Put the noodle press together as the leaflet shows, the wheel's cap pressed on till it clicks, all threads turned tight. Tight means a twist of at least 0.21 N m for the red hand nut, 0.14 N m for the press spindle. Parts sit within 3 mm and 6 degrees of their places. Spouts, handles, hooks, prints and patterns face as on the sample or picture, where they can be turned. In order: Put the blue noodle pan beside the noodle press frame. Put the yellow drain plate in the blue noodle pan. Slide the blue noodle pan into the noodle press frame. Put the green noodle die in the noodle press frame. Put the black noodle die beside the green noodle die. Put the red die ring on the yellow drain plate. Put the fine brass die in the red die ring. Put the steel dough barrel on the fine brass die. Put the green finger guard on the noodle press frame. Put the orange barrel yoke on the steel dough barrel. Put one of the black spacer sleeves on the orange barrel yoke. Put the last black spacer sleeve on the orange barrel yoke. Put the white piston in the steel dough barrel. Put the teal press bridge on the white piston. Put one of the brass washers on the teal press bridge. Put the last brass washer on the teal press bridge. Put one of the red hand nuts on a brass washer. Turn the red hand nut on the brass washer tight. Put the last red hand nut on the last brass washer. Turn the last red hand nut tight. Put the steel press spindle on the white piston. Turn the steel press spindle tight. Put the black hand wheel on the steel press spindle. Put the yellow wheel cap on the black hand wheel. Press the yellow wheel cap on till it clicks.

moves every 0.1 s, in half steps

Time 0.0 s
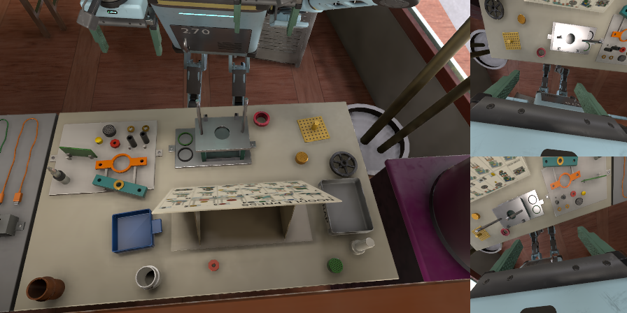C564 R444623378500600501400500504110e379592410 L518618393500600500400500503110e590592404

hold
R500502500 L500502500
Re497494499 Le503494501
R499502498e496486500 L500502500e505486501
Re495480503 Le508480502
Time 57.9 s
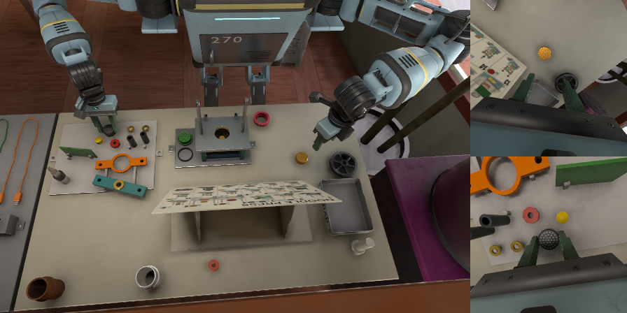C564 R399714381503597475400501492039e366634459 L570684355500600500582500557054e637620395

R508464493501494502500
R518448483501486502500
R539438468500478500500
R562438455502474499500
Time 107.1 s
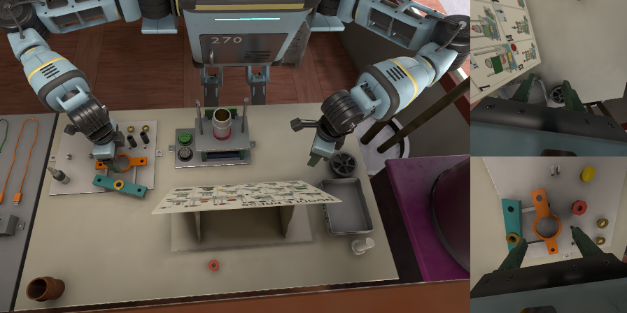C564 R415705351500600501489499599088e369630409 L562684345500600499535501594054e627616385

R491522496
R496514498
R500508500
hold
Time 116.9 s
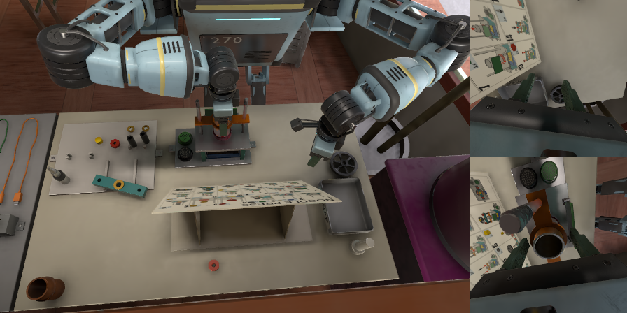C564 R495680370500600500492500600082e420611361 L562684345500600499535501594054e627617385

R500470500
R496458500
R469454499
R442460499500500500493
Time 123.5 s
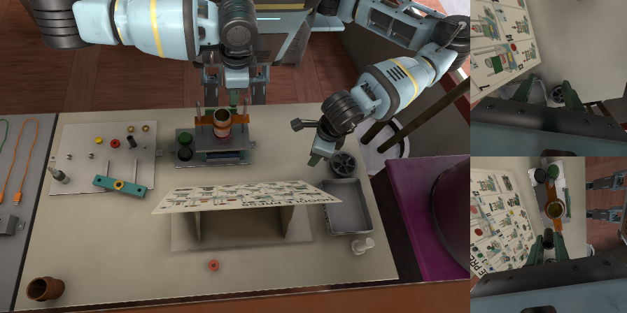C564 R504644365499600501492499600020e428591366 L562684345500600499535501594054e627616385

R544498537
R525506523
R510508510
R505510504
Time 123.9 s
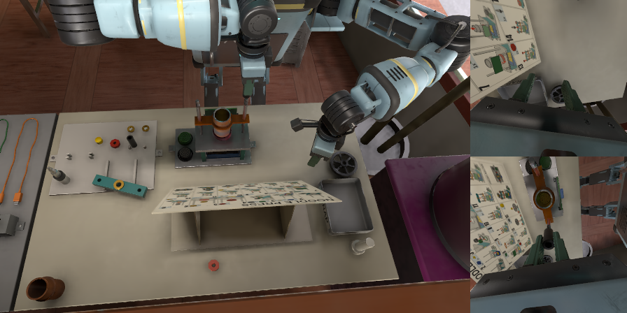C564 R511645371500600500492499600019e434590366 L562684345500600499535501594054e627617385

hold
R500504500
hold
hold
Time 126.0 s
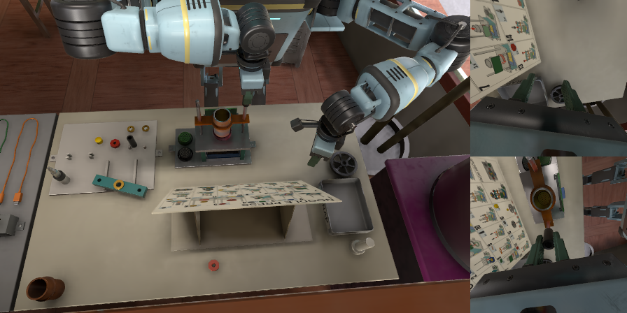C564 R511655371500600501492499600019e435594363 L562684345500600499535501594054e627617385

R500508500
R500504500
hold
hold
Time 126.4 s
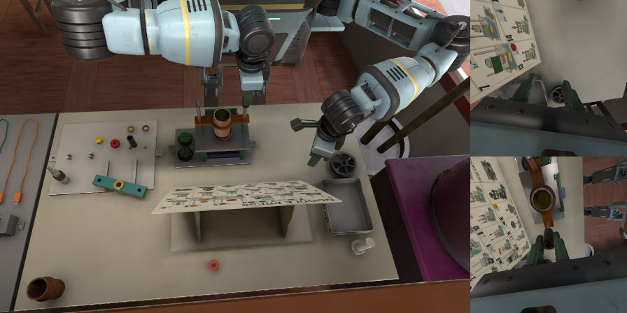C564 R511656371500600501492499600019e435595363 L562684345500600499535501594054e627617385

R500510500
R500524500
R500540500
R500552500e507518492
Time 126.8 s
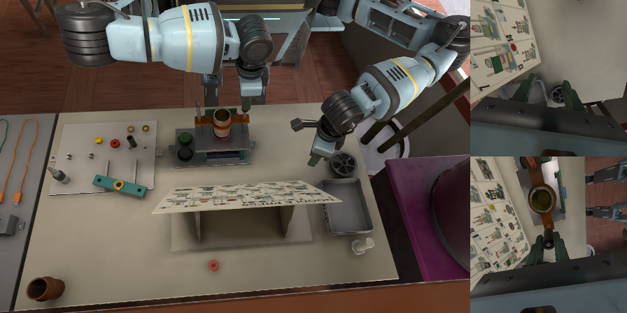C564 R511662371500600501492499600019e435597362 L562684345500600499535501594054e627617385

R500552500
R500542500
R500530500
R500518500
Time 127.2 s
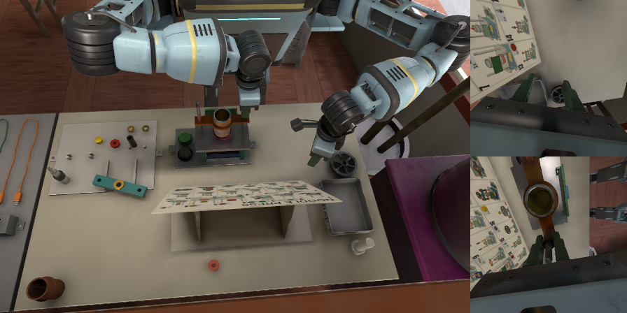C564 R511670371500600500492499600019e436601360 L562684345500600499535501594054e627617385

hold
hold
hold
R500500500500500500515
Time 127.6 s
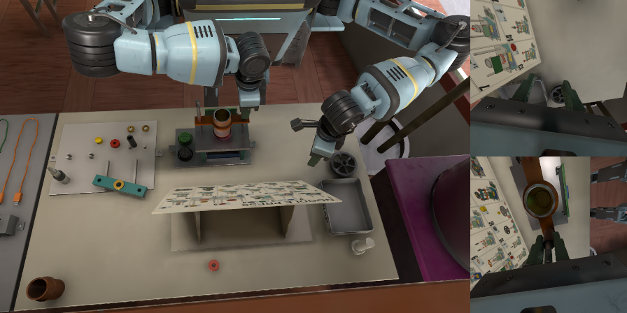C564 R511671371500600500492499600022e437601360 L562684345500600499535501594054e627617385

hold
hold
hold
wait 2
R500490500
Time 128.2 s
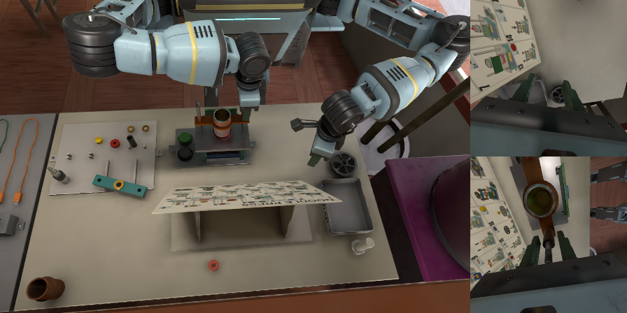C564 R511671371500600501492499600034e437601360 L562684345500600499535501594054e627617385

R500476500
R500456500
R500436500
R500422500
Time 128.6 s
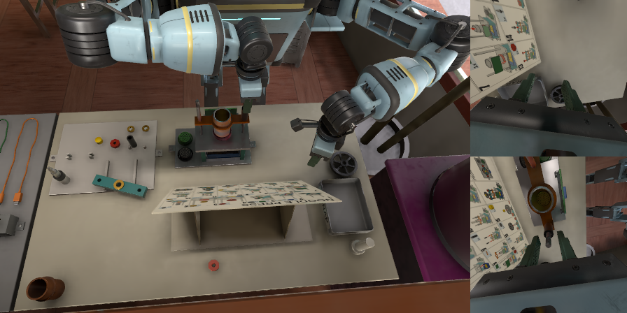C564 R511659371500600500492500600034e435597362 L562684345500600499535501594054e627617385

R495418499e493460520
R463434496e459472521
R430456494e426488524
R408482493e407504526
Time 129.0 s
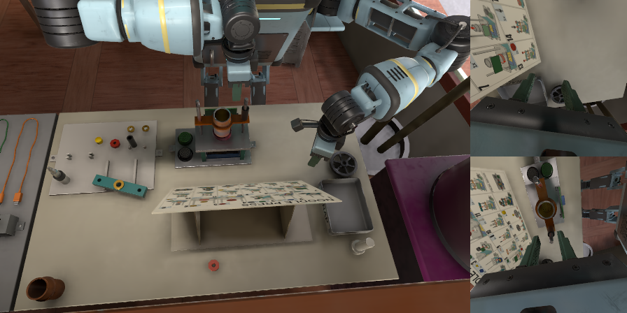C564 R501647370500600500492500600034e426592366 L562685345500600500535501594054e627617385

R401500493501500502503
R402514494
R402522494
R405528495500500500500e409536543
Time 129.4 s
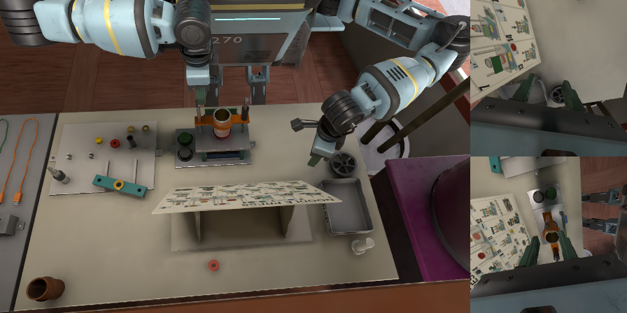C564 R479650369500600501492499600037e405598373 L562684345500600499535501594054e627617385

R406536497e411540549
R410542497e422546550
R413548497501500502503e424546556
R417554500
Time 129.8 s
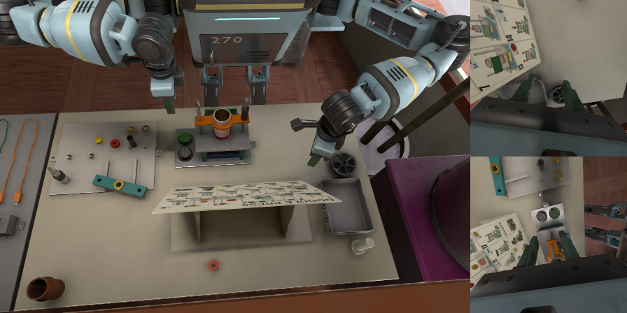C564 R459660368500600501492499600040e386607384 L562684345500600499535501594054e627617385

R419556500
R422560501498500501500
R425566502
R429568502
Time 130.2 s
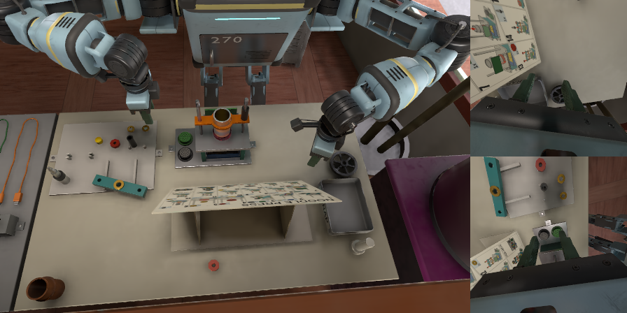C564 R442674369500600501492499600040e374619399 L562684345500600499535501594054e627617385

R431570501
R431572501
R434572501
R441568502
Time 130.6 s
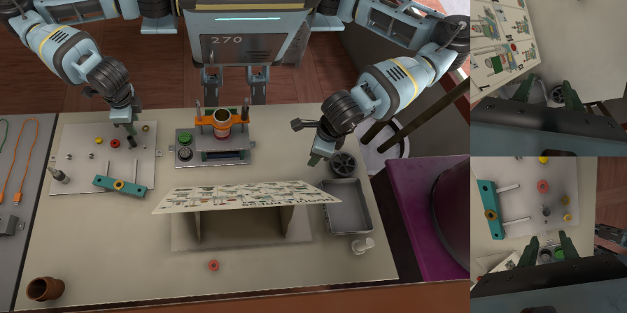C564 R427690369500600501492499600040e367628413 L562684345500600499535501594054e627617385

R450560501
R465546499
R480532498
R491520501
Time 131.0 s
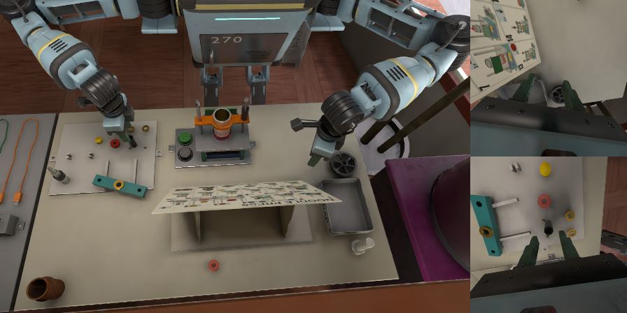C564 R421699369500600501492499600040e365630420 L562684345500600499535501594054e627617385

R496514500
hold
R502502499
hold
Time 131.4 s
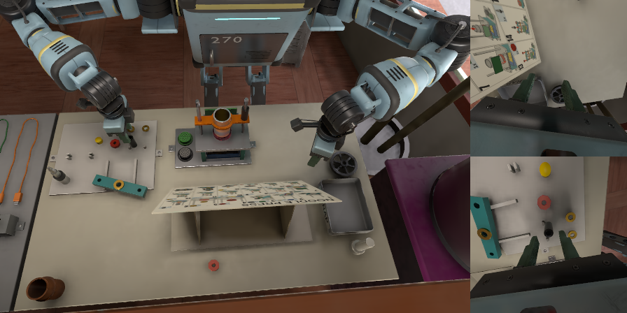C564 R420701369500600501492499600040e365631420 L562684345500600499535501594054e627617385

hold
hold
R500512500
R500526500
R500536500
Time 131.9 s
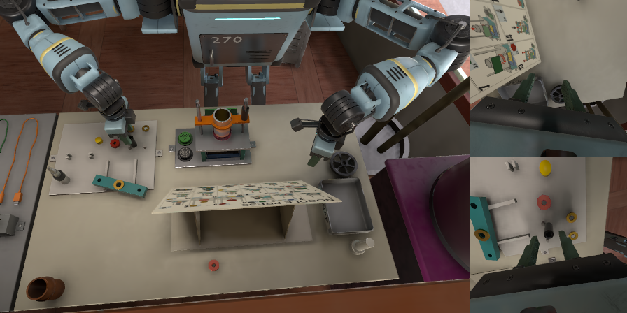C564 R420704369500600501492499600040e365631419 L562684345500600499535501594054e627617385

R500538500
R500536500
R500528500
R500516500
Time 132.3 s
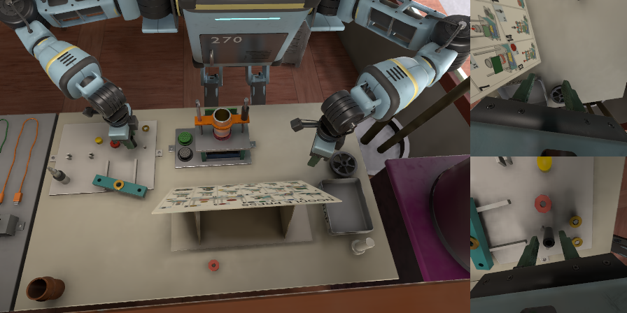C564 R420711369500600501492499600040e366632417 L562684345500600499535501594054e627617385

hold
hold
R501500502500500500460
hold
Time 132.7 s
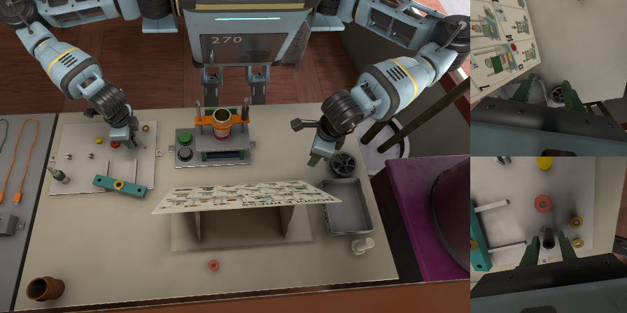C564 R421712369499600501492499600028e366632417 L562684345500600499535501594054e627617385

hold
hold
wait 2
R500496500
R500490500
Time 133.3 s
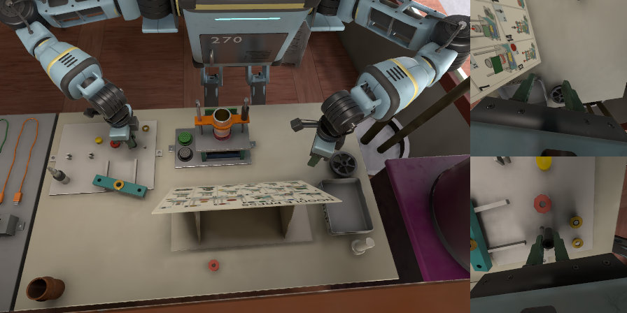C564 R421711369499600501492499600019e366632417 L562684345500600499535501594054e627617385

R499482498
R502472499
R512454500
R525438499
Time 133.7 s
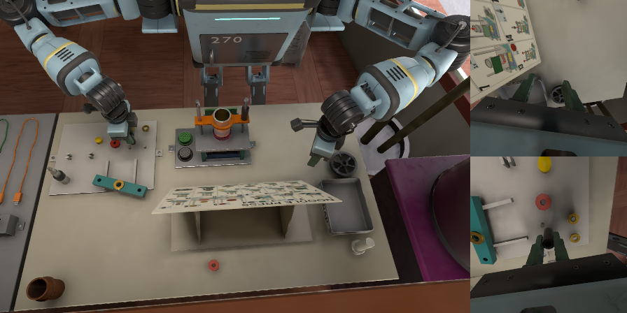C564 R422705369500600501492499600019e366631418 L562684345500600499535501594054e627617385

R539424500e506480474
R551416500e510474462
R557414499e514472453
R561416502e521466444
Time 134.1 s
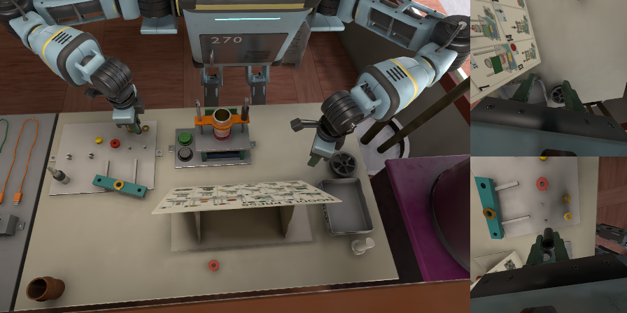C564 R432687369499600500492500600019e368626411 L562684345500600499535501594054e627617385

R561418502
R563418501
R564420500
R564420500
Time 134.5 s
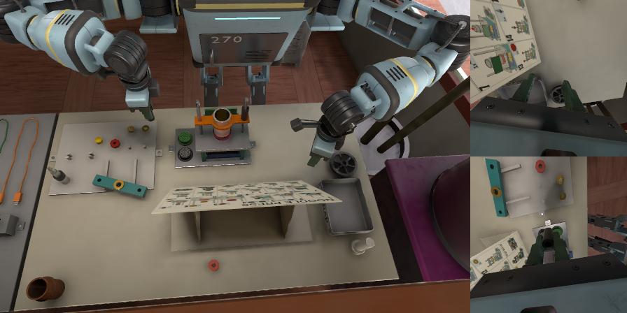C564 R446669369499600501492499600019e375617397 L562684345500600499535501594054e627616385

R567422500e550442443
R570422501e553436448
R572426500e560438452
R574434501
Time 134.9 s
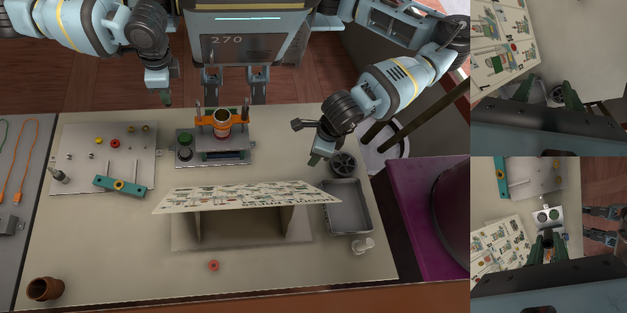C564 R461651369499600500492499600019e387604386 L562684345500600499535501594054e627616385

R578450499
R575466498
R556488497
R533504497
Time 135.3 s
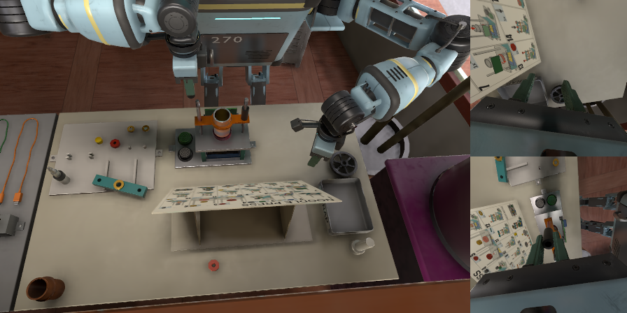C564 R476644369499600501492499600019e401596377 L562684345500600499535501594054e627616385

R515512498
R506512499
hold
R500502500
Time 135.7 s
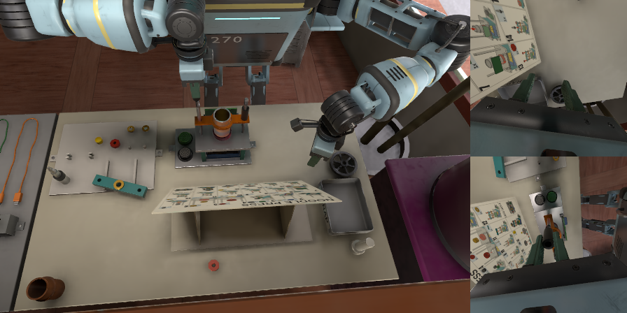C564 R479646369499600501492499600019e403596375 L562684345500600499535501594054e627616385

hold
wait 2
R500502500e499496503
R500506500e499496503
R501508502
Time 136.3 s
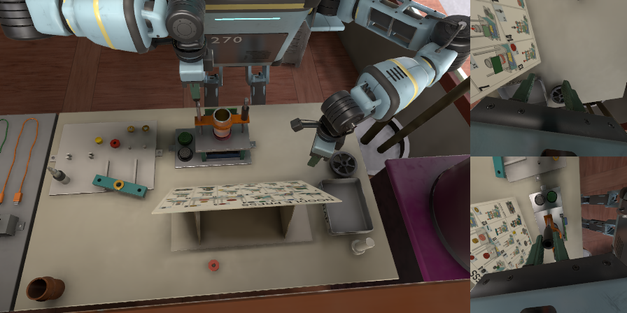C564 R479646369499600501492499600019e402596375 L562684345500600499535501594054e627617385

R500510500
R500512500
R500512500
R500510500
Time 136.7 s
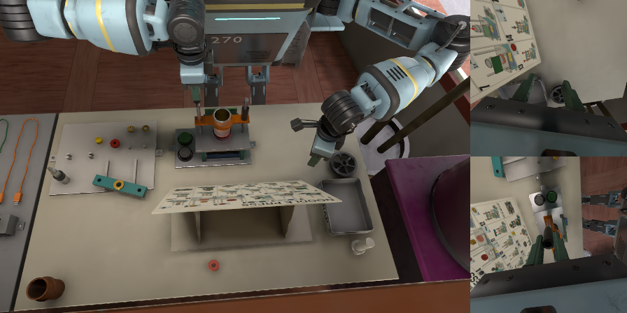C564 R479649369499600500492499600019e402597375 L562684345500600499535501594054e627617385

R500510500
R500512500
R500512500
R500512500
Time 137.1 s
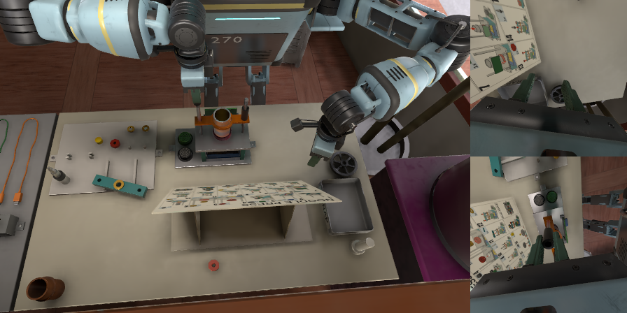C564 R479651369499600501492499600019e402598374 L562684345500600499535501594054e627617385

R500512500
R500510500
R500510500
R500512500
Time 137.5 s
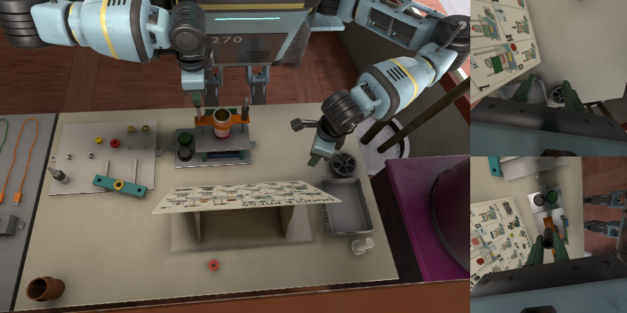C564 R479654369499600501492499600019e402599374 L562684345500600499535501594054e627617385

R500512500
R500508500
R500504500
hold
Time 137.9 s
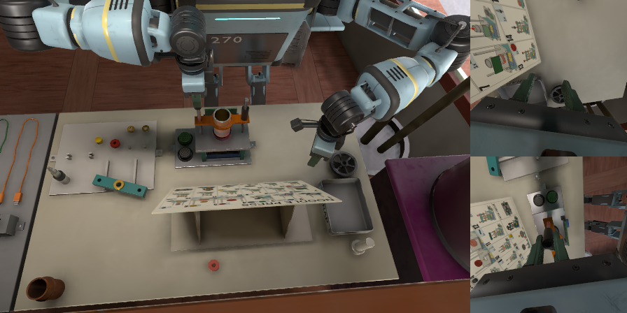C564 R479656369499600501492499600019e402600373 L562684345500600499535501594054e627617385

hold
R500512500
R500526500
R500540500
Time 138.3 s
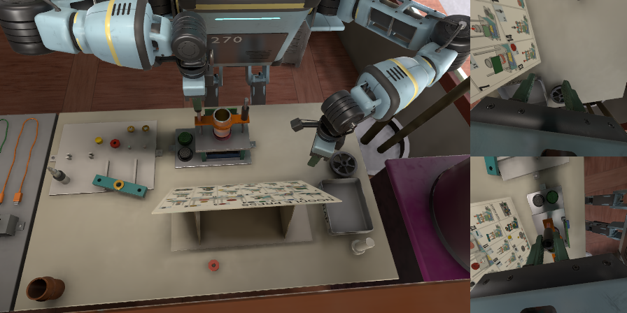C564 R479659369499600501492499600019e402602373 L562684345500600499535501594054e627617385

R500550500e502520492
R500550500e503514494
R500542500e500518493
R500530500e501514495
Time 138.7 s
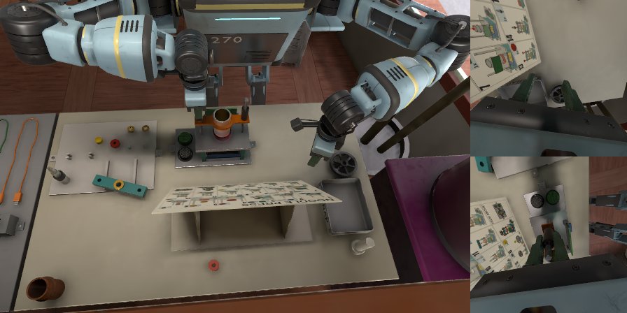C564 R479669369499600501492499600019e403606371 L562684345500600499535501594054e627616385

R500518500e502510496
R500508500
hold
hold
hold
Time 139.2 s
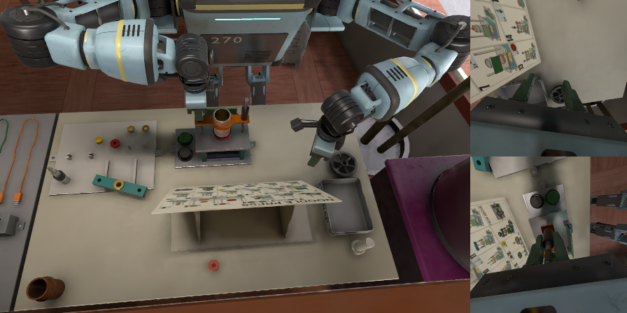C564 R479671369499600500492499600019e403607371 L562684345500600499535501594054e627617385

R500500500500500500516
hold
hold
hold
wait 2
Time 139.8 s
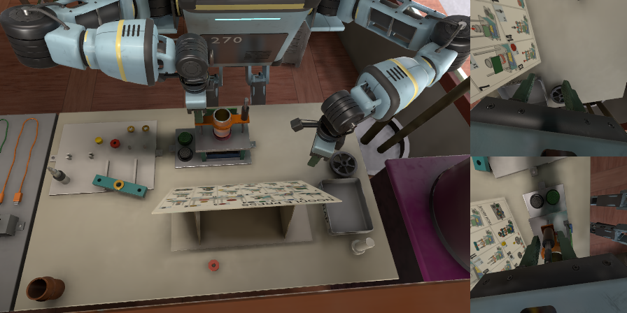C564 R479671369499600501492499600035e403607371 L562684345500600499535501594054e627617385

R500490500 L503500494500496500500
R500476500 L508502486498490501500
R500456500 L517502474497484502500
R500438500 L525502463498476504500
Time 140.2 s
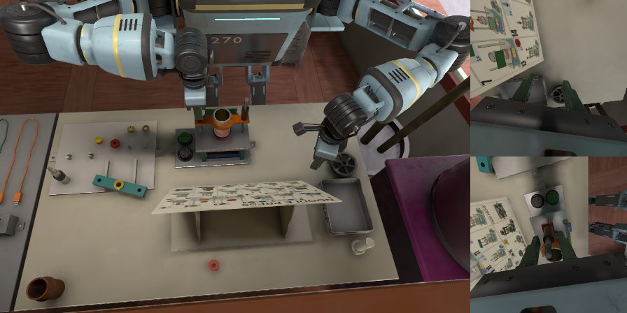C564 R479666369499600500492500600035e402605371 L564685342499600498528502596054e628617386

R500422500 L532502456496470505500
R495420499e498460520 L537504453496468505497
R467448487501506502500 L536504451496466505500
R437486474500512500500 L533504449496466505500
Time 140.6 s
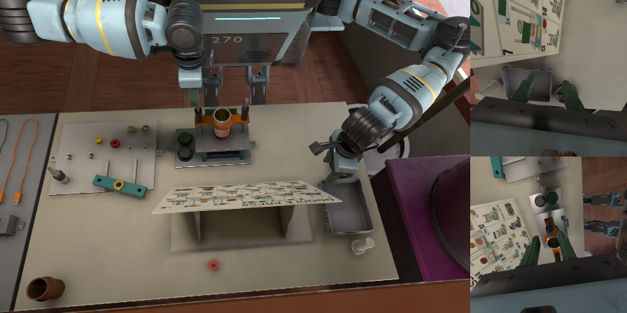C564 R476651368499600500494500600035e400599376 L571685331496600495504505600054e630619387

R422522469500514500500 L529504446496466505500
R423546471500514500500 L529502446494466506500
R429560474500514500500 L531502445495468507495
R432564475500514500500e453542539 L531504445497466506494
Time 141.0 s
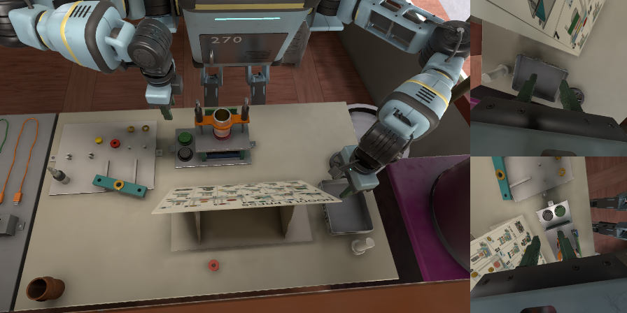C564 R459659362500600501505499600035e386609384 L578686319493599490478508597046e629621386

R434566474501514502500 L529504446497466506500
R434566474500514500500 L526502446497468506500
R431564473500514500500 L528502445498468508500e486506487
R431560473498512501500 L528502445498466508500e482504485
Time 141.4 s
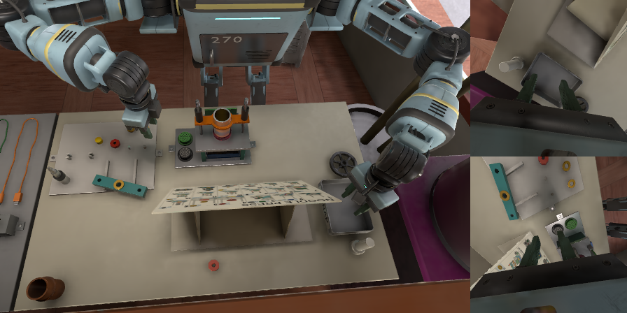C564 R444674356500600502515498599035e378618393 L584686308490599487454507588045e626623383

R438556476498512501500 L528502445498466508500e479506484
R444548479498512501500 L527502443496468509500
R460534484500508500500 L525504444498468508500
R476520491500504500500 L526504446498468508500
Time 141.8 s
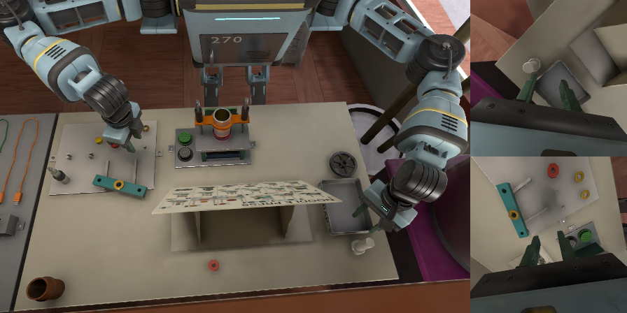C564 R433684351500600501523499597035e373623399 L590687295487598482433504574045e621626379

R490510494 L524502449498470508500
R497502499 L521502456498474508500
L514504469499482505500
L508506482499490503500
